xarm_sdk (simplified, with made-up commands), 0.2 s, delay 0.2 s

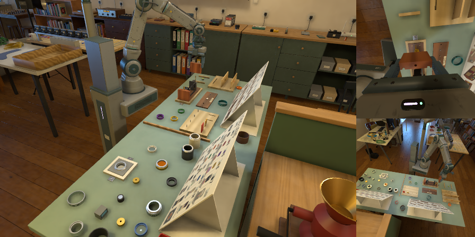R 358 -306 185, 0 1 -100, 19 -98 -1, 78. Base. Camera -871 -1046 680, 68 49 -54, 59 -81 2
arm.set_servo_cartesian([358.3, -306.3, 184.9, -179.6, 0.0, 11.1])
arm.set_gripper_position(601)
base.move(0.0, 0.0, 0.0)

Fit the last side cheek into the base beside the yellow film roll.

arm.set_servo_cartesian([363.9, -305.4, 166.6, -179.8, -0.1, 11.3])
arm.set_gripper_position(523)
